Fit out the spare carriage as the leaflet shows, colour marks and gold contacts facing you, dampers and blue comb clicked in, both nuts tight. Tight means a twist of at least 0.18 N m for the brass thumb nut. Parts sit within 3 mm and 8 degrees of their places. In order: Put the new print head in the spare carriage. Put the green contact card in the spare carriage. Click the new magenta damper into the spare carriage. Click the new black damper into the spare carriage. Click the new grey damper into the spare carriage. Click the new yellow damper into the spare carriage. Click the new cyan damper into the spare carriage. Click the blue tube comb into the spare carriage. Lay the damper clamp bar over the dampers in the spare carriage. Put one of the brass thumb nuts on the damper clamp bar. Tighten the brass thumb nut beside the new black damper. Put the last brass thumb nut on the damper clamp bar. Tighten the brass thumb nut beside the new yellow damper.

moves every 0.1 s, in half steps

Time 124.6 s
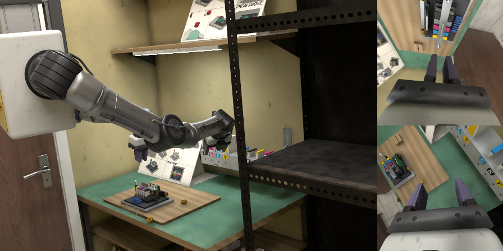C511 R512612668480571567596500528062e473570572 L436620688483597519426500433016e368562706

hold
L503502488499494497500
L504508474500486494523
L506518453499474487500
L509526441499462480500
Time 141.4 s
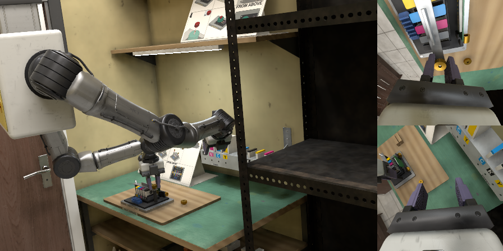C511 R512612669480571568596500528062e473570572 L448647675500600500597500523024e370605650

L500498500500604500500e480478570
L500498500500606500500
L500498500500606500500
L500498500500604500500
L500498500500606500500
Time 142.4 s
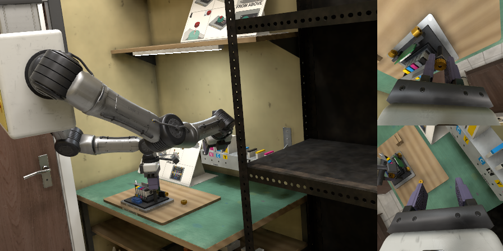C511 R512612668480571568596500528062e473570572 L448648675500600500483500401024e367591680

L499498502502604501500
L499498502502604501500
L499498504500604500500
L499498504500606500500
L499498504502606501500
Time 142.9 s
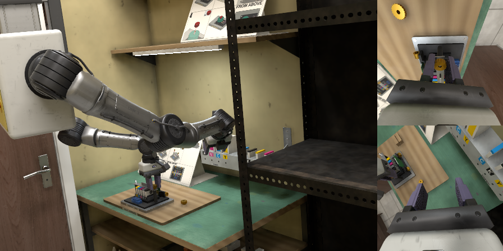C511 R512612668480571567596500528062e473570572 L448648674500600500413500450024e369583689

L499498504502604501500
L499498504500604500500
L500498504500606500500
L500498504502606501500
L500498504503606499500
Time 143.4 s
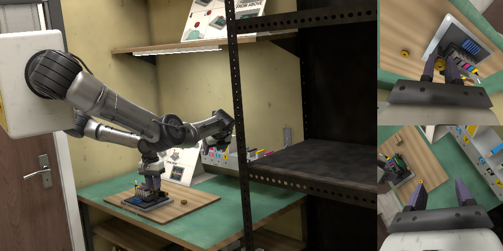C511 R512612668480571567596500528062e473570572 L448648674500600500410500544024e373576695

L500498504501606498500
L500498504500604500510
L501496503500604500500
L501496503500598500500
L501496503501562498500
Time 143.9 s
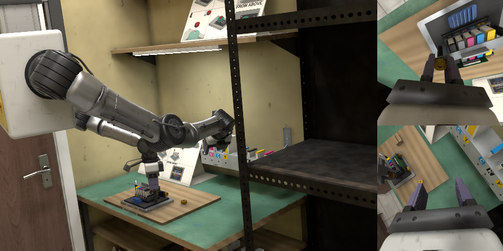C511 R512612668480571567596500528062e473570572 L447648675500600500490500600029e376570699

L501496503501524498500
hold
L503500499500492500500
L503500499500456500500
L500500500500418500500
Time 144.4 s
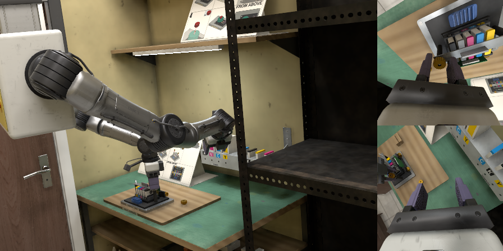C511 R512612669480571568596500528062e473570572 L448647675501600500473500596034e376570699

L498502499500398500500
L500500500500394500500
L500500500500394500500
L500500500500394500500
L501502498500396500500
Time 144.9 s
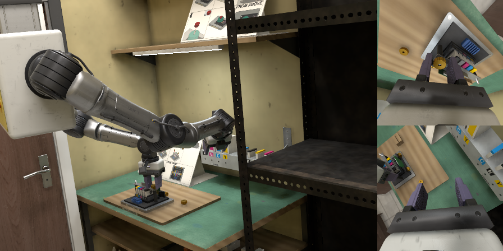C511 R512612668480571568596500528062e473570572 L448647675500600500405500531034e372576695

L500500500500396500500
L500500500500394500500
L500500500500396500500
L500502500500394500500
L500500500500396500500
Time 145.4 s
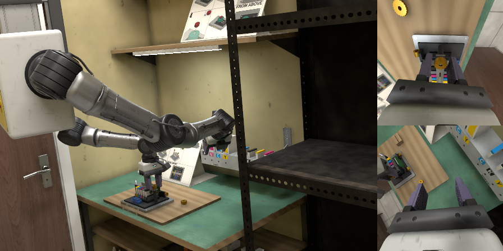C511 R512612668480571567596500528062e473570572 L448647675500600500415500447034e369583689

L501500498500396500500
L500500500500394500500
L500500500500394500500
L500500500500396500500
L501500498502396501500
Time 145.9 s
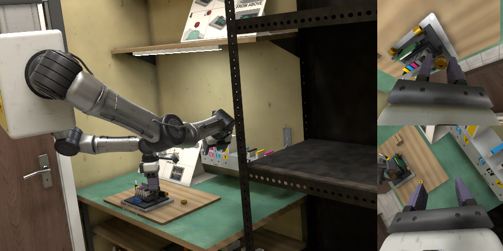C511 R512612669480571567596500528062e473570572 L448647675500600500497500400034e367590680

L501500498500394500500
L500500500500394500500
L499502502500396500500
L500502500500396500500
L500500500502396501500
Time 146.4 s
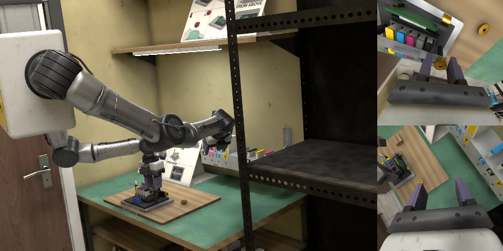C511 R512612668480571567596500528062e473570572 L448647675500600500587500450034e366599668

L500500500502394501500
L501500498500394500500
L501500498500396500500
L500500500500396500500
L500500500502396501500
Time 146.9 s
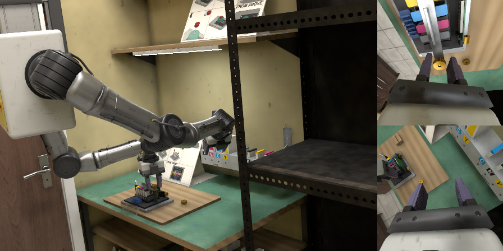C511 R512612669480571567596500528062e473570572 L448647675500600500590500544034e370605651

L500500500502396501500
L500500500500394500500e525510437
L500500500501394498483
L500500500502396501500
L501500498502402501500e534498443
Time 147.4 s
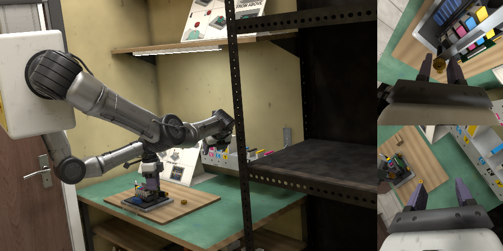C511 R512612668480571567596500528062e473570572 L447647675500600500513500599032e377607633

L503500499500438500500
L502498501500478500500
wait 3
L501498503500500500490
hold
hold
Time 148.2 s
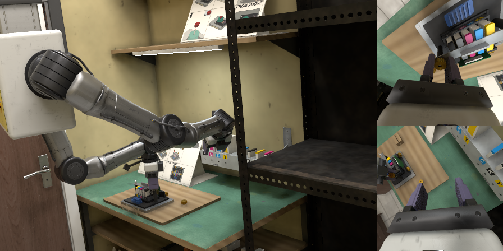C511 R512612668480571567596500528062e473570572 L447647675500600500494500600025e380607629

L501498503500544500500
L501498503500588500500
L501498503500606500500e462500567
L501498503500606500500
L501498503500608500500
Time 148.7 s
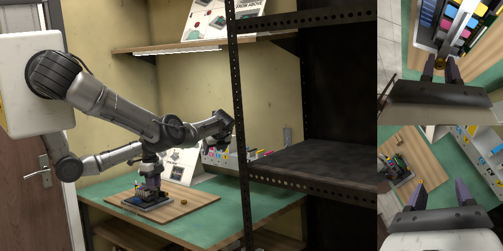C511 R512612668480571568596500528062e473570572 L448647675500600500560500580025e374607641

L502498501501608498500e472488570
L502498501501608498500
L502498501500606500500
L500498500502606501500
L500498500500608500500
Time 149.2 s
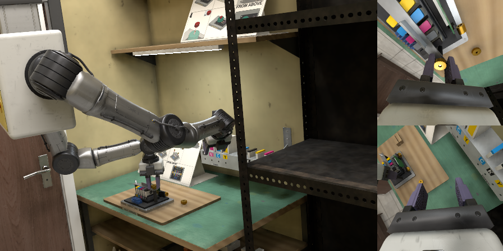C511 R512612668480571568596500528062e473570572 L448647675500600500600500495025e368603658

L500498500500608500500
L500498500500606500500
L499498502500608500500
L499498502500608500500
L499498502500606500500
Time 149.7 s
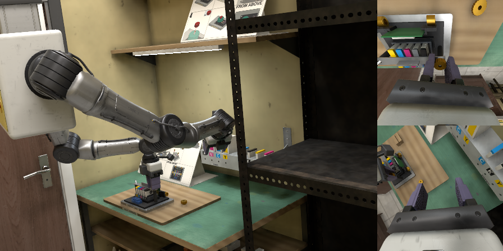C511 R512612668480571568596500528062e473570572 L448648675500600500541500409025e366596673

L499498502502606501500
L499498502502606501500
L499498502500606500500
L499498502502606501500
L499498502502606501500
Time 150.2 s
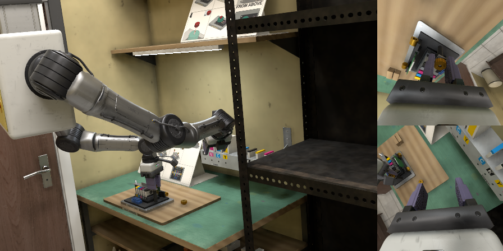C511 R512612668480571568596500528062e473570572 L448648675500600500447500415025e368588684

L499498502500606500500
L499498502500606500500
L499498502502606501500
L499498502502606501500
L499498502500606500500
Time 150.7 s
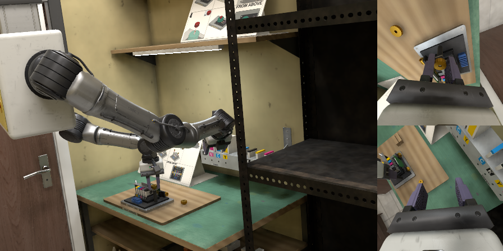C511 R512612668480571568596500528062e473570572 L448648675500600500400500497025e371580692

L499498502500606500500
L501498503500606500500
L501498503502606501500
L501498503502606501500
L501498503500606500510
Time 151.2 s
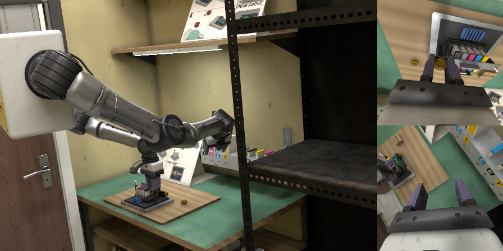C511 R512612668480571567596500528062e473570572 L448648675500600500443500582025e374573697

L501498503500604500509
L501498503500598500500
L499498502500562500500
hold
hold
